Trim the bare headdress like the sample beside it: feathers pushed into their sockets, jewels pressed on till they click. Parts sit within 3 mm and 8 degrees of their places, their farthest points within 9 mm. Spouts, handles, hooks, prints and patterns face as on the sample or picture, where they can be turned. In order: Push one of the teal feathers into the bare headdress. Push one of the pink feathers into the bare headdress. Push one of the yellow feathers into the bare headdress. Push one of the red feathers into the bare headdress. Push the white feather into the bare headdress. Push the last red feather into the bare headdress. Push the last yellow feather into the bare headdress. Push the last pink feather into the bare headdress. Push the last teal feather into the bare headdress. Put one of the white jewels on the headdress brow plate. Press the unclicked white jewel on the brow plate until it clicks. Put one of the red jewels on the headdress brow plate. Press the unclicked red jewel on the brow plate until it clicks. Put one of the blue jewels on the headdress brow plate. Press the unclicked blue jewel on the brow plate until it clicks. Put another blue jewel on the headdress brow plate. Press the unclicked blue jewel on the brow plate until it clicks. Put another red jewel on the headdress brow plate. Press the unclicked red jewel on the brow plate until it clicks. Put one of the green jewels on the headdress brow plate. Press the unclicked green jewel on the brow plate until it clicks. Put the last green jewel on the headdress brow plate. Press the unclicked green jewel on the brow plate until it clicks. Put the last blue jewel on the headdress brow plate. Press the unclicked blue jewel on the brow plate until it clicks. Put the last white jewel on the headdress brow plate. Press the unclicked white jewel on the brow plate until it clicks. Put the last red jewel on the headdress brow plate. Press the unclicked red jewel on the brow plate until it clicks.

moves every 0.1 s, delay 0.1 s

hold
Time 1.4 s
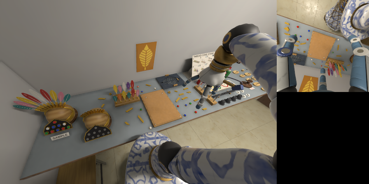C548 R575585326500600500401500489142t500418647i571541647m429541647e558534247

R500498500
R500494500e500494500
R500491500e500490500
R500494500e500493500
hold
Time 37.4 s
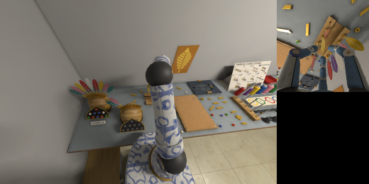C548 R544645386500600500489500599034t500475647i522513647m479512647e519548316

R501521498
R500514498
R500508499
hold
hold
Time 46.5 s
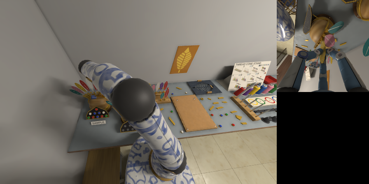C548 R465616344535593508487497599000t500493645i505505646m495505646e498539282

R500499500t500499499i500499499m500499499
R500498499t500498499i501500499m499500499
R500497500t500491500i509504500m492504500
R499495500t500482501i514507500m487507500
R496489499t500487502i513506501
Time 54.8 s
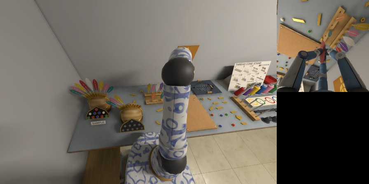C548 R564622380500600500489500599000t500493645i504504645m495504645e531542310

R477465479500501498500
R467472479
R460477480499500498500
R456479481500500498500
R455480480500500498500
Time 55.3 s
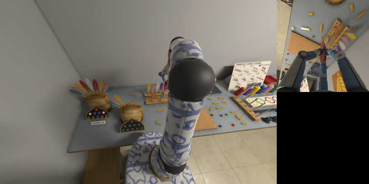C548 R548605369504600501490499599000t500493645i504504645m495504645e529533290

R454480479500500498500
R455480481500500498500
R455481481
R455481481499500499500
R455484482500500498500
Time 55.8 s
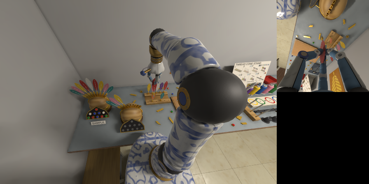C548 R523594357508600502490499599000t500493645i504504645m495504645e531529276

R453489484500500498500
R451496487500500498500
R450504491500500498500
R450509493500500498500
R449510493500500498500
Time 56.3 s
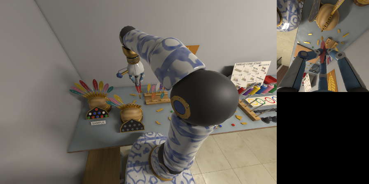C548 R497592350514599503490499599000t500493645i504504645m495504645e527529275

R451511493
R456512494500500499500
R467510495501499499500e479506505
R480507497e486504501
R491504498500500500500e494502501
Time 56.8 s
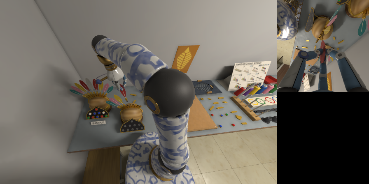C548 R474597347517598504489498599000t500493645i504504645m495504645e515532281

hold
hold
hold
hold
R500500500
R500502499
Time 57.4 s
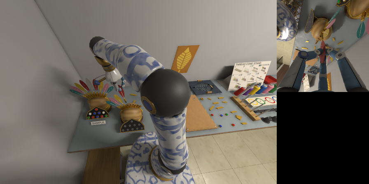C548 R472598346517598503489498599000t500493645i504504645m495504645e513533281

R501506498501500500500
R502510497501500499500
R502512497501500499500
R502512498501500499500
R502510499
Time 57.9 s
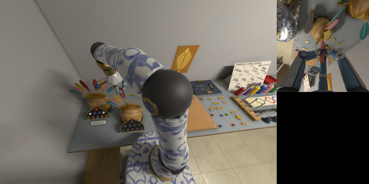C548 R473603345518598505489497599000t500493645i504504645m495504645e514533280

R502509499
R501509500
R501507500
R501505500i460475444
R501505500
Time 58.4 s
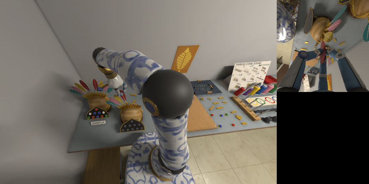C548 R474607345519598505489497599000t500493645i504504645m495504645e514532280

hold
Rm542474442
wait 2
R501504500
R502506501
R502508501
R502510500
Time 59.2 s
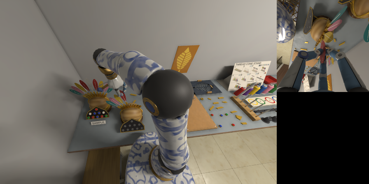C548 R474608345519598505489497599000t500493645i504504645m495504645e514532280

R502511500
R503510501
R503509501
R502508501
hold
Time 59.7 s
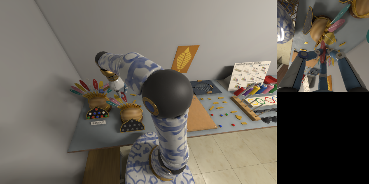C548 R475611345519598506489496599000t500493644i504504645m495504645e514533281

hold
R501507501t500522486i474484477m528483476
R501506500t500500501i499500500m501500500
R501504500t500499500i501500500m499500500
R501502501t500498500m499500500
R500498501t500499499i500500499m500500499
R500497500t500499499i501500499m499500499
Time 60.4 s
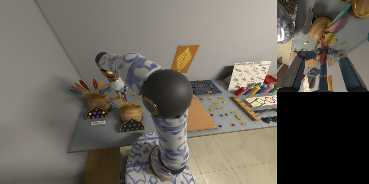C548 R475612345519598505489497599003t500490646i506506646m493506647e514533280

R500497500t500491500i508504500m492504500
R499495500t500482500i513506500m487506500
R498488499t500486501i513506501
R497479499t500494501m492504500
R500472502
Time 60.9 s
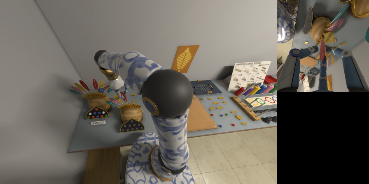C548 R475609345519598505489497599028t500475646i517511646m482511646e514532280

R506470506500500501500
R519478513499500503500i501500500
R532488519499500504500
R539500525499500504500
R541510528498500504500
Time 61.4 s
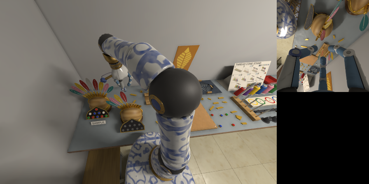C548 R482596351515599504489497599034t500475646i521513646m479513646e518532280

R540516531499500504500
R538519532499500504500
R535520534499500504500
R532522537499500504500
R531522537500500503500
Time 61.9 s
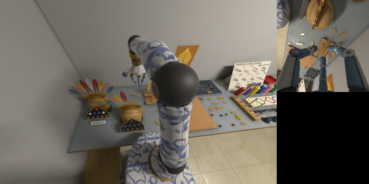C548 R503605368506600501490500599034t500475646i522513646m479513646e519534289

R530522537500500503500
R531522537
R532522537500500502500
R532522536
R533522534
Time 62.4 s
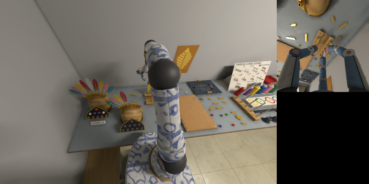C548 R520617389500600499490501599034t500475646i522513646m479513646e520543308

R534523532
R534525531
R532524529
R530523526
R522518519
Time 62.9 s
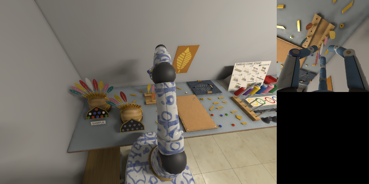C548 R539630406500600499490501599034t500475646i522513646m479513646e527557327

R514511512
R506505505
hold
hold
R500499500
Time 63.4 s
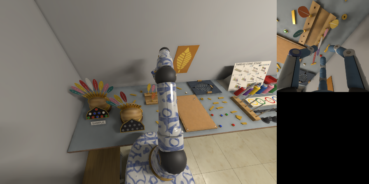C548 R546636412500600500490500599034t500475646i522513646m479513646e531564333

R500500500
R501504500
R502509500500499500500
R502516499e496503502
R502521499
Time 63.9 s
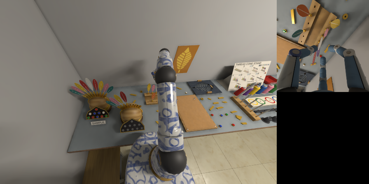C548 R547639412500600500489500599034t500475646i522513646m479513646e531564333

R501521499
R501518499
R501512499
R500506499
R500502499
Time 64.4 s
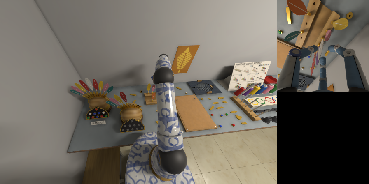C548 R547648412500600500489500599034t500475646i522513646m479513646e530566334

hold
R500500500
hold
Rt500502500i498499500m501499500
Rt500505500i496498500m503498500
hold
Rt500505500i496497500m503498500
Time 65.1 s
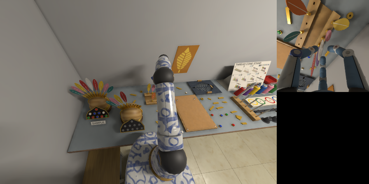C548 R547649411500600500489500599029t500478646i519512646m480512646e529566334

Rt500505500i496497500m503498500
Rt500505500i496497500m503498500
Rt500505500i496498500m503498500
Rt500505500i496498500m503498500
Rt500505500i496498500m503498500
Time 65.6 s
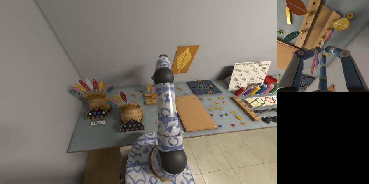C548 R547649411500600500489500599016t500486646i514508647m484509646e529566334

Rt500505500i496497500m504498500
Rt500505500i496497500m504498500
Rt500505500i495497500m504498500
Rt500499500i499500500m504497500
Rt500499499i500500499m504497500
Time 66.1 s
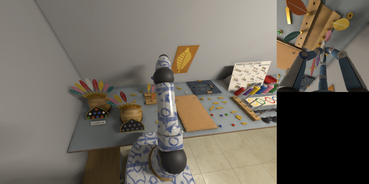C548 R547649411500600500489500599006t500491647i509506648m489507647e530566334

Rm505496500
Rm505496499
Rt500509496i489493494m510494494
Rt500526483i470482475m528483474
Rt500538468i459475452m539477451
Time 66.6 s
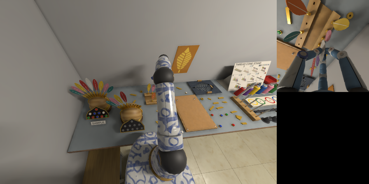C548 R547649411500600500489500599000t500491646i507505646m495504646e529566334

Rt500540463i459475444m540476444
Rt500538464i459475445m540476443
Rt500538465m540475444
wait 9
R500497499
R500494499
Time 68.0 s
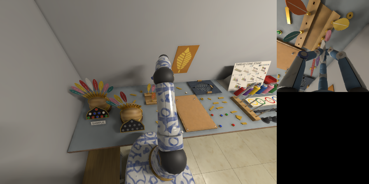C548 R547649411500600500489500599000t500493645i505504644m496504645e529566334

R500486499
R500478499
R501469495
R501462489i460475446
R500458481
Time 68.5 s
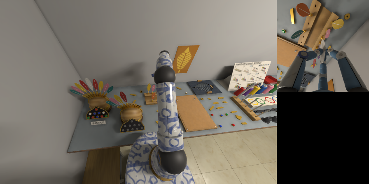C548 R547639410500600500489500599000t500493645i505504644m496504645e530563332

R500457474
R501456470
R501456469
R501457469
R498458469
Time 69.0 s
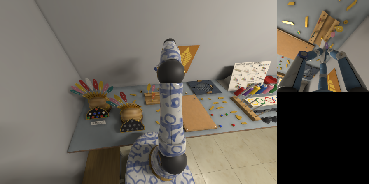C548 R548615397500600501489499599000t500493645i505504644m496504645e529547317

R490465472
R480475475
R466489479
R456499483
R450504485500500500500
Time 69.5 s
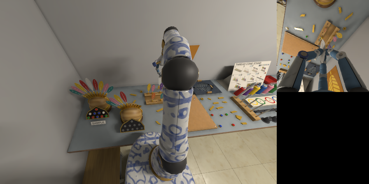C548 R539600382500600500489500599000t500493645i505504644m496504645e528537301

R449506485
R449504482
R453501479500500501500
R457496474
R460491469
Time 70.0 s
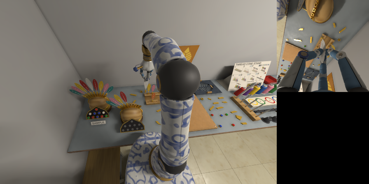C548 R512602372500600501489499599000t500493645i505504644m496504645e523534291

R462487465
R463486464500501501500
R468488467
R472491471
R481495480
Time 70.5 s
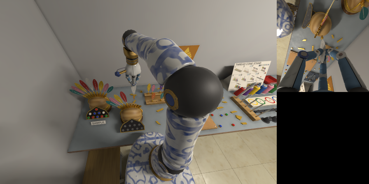C548 R491595354500600502490498599000t500493645i505504644m496504645e525530279

R490499489
R496500496
hold
hold
R500500500
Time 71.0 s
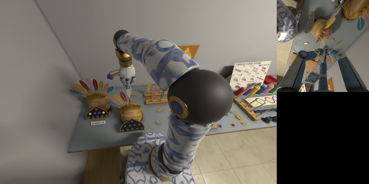C548 R485594348500600501490499599000t500493645i505504644m496504645e526530276

R500501500
R500504499501500499500
R500508498502500498500
R499511496502500498500
R499513496502501499500
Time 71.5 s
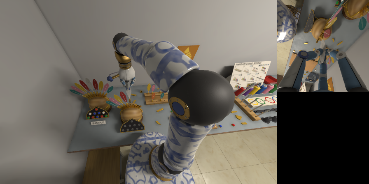C548 R485597347502600503490497599000t500493645i505504644m496504645e526530276

R499512497502500499500
R500509499
R500508500500500500500
R500508500
R500507500
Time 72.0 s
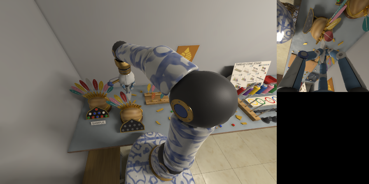C548 R485603346503600505490495599000t500493645i505504644m496504645e526529275

R500505500t500537466
R500504501
hold
hold
hold
R501504500
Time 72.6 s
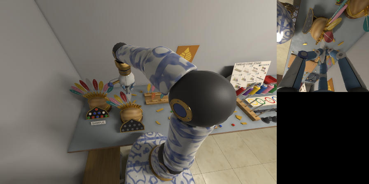C548 R485604346503600505490495599000t500493645i504504644m496504645e526529275

R501506500
R500508500
R500510500
R500511500
R501511500
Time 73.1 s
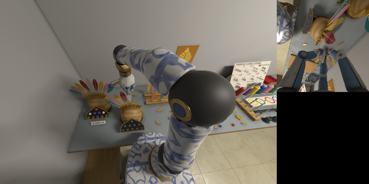C548 R485606346503600505490495599000t500493644i504504644m496504645e526530275

R501509500
R500508500
R500508501
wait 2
Rt500530476i466478462m535478461
R500506501t500511493i486491490m515491490
R500504500t500499500i500500501m500500501
R500503500t500499500i501500500m499500500
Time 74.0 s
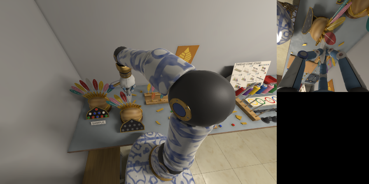C548 R485607346503600505490495599000t500493644i505505645m495505645e526530276

R500502500t500499500i501500499m499500499
R500498500t500499499i501500498m500500498
Rt500495500i504502500m495503500
R500496500t500486501i511505501m487506500
R500489500t500485502i513505502m485507501
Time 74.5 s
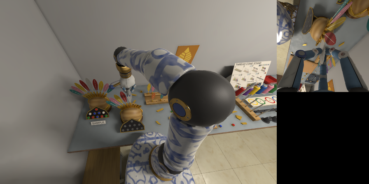C548 R485608346503600505490495599008t500487645i509508645m491507646e526530275

R501481500t500491501m490505500
R504473502i506502501m495502501
R509470505
R520478510499500500500
R531488516
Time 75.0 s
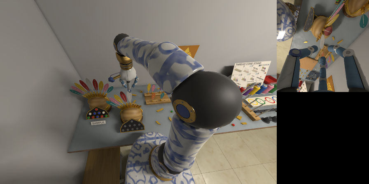C548 R488595348502600505490495599033t500476646i521512647m478513647e527529274

R538501522499500500500
R540511525498500500500
R540517528
R538520529499499500500t500499501
R536521531e490506524
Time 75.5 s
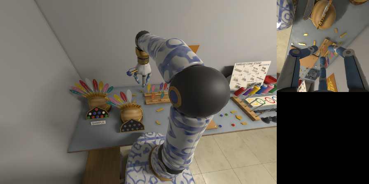C548 R509599361502600502490498599034t500476646i521512647m478513647e527530280

R533521533500500500500
R532522534500500500500
R533523534
R533522534500500500500
R532521534
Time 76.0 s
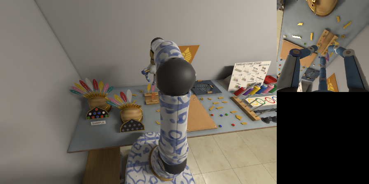C548 R528611379501600500489500599034t500475647i521512647m478513647e523536297

R532522534
R533522533
R534522533
R534523532
R534524531
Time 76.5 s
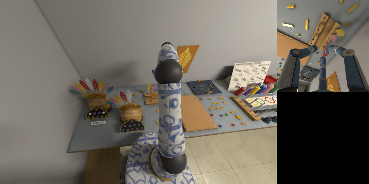C548 R546624398500600499489501599034t500475647i521512647m478513647e527548317

R533525529
R532525527
R530523524501500500500
R522517517
R513510511
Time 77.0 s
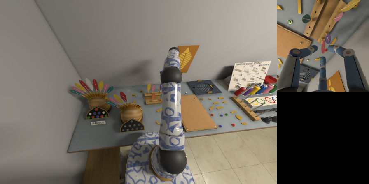C548 R564637412500600499489501599034t500475647i521512647m478513647e538566334

R505504505
R502502502
hold
hold
R501503500
R502509500
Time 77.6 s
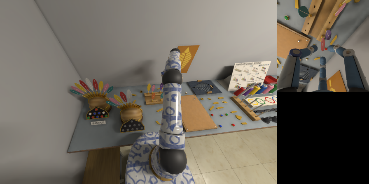C548 R567639414500600500489500599034t500475647i521512647m478513647e541571337

R503516500
R503521500
R502521500
R500518499
R499511498
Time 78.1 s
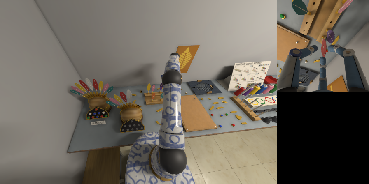C548 R568648414500600500489500599034t500475647i521512647m478513647e542573338

R500506499
hold
R500501500
hold
hold
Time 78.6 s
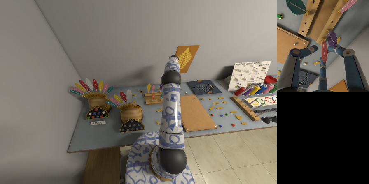C548 R568652414500600500489500599034t500475647i521512647m478513647e541573338

Rt500504500i497499500m503499500
Rt500506500i496497500m505497500
Rt500506500i496497500
Rt500506500i495497500m505497500
Rt500506500i495498500m505497500
Rt500506500i495498500m505497500
